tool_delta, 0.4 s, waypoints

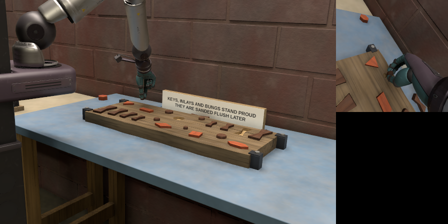R -100 355 1540, 0 100 0, 11 0 99, 8, tips 15 36 124, 24 59 126, 6 58 125, -10 43 56, -22 42 51. Base. Camera 444, 1 27 96, 100 -3 0

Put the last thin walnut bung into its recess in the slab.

R500500542498500500492t503521492i497487495m500491496r500499500l501499501 B500500500
